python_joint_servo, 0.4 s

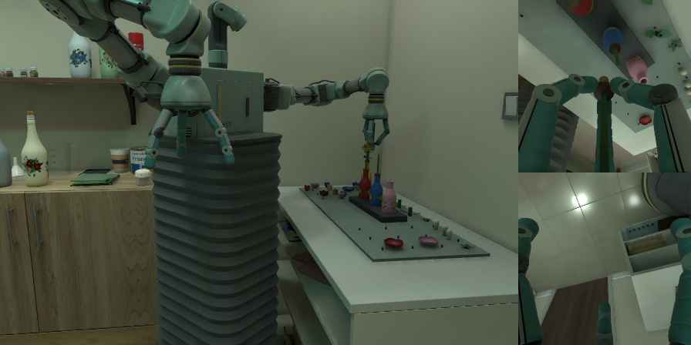R joints -17 125 11 110 -85 84 90, 388 -427 342, 0 0 -100, 0 100 0, 142, tips 0 -82 147, 71 41 147, -71 41 147. L joints 84 94 -72 108 -131 126 7, 315 546 287, 0 0 -100, 79 61 0, 17, tips 0 15 146, 14 -8 146, -15 -9 146. Torso joints 395. Base. Camera 973 -897 451, -64 74 -19, 76 65 1
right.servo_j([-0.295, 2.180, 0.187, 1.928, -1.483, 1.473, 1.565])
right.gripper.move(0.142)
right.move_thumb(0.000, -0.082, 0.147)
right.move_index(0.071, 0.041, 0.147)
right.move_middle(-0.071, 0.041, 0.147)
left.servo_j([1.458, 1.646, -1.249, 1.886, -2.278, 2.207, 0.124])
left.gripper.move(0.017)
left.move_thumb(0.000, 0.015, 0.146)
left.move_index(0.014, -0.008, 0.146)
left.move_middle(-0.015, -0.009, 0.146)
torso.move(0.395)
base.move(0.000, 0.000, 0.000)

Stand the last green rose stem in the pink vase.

right.servo_j([-0.291, 2.179, 0.185, 1.930, -1.484, 1.474, 1.566])
left.servo_j([1.373, 1.390, -1.249, 1.773, -2.299, 2.101, 0.315])
left.gripper.move(0.002)
left.move_thumb(0.000, 0.003, 0.140)
left.move_index(-0.001, 0.000, 0.137)
left.move_middle(0.000, 0.000, 0.138)
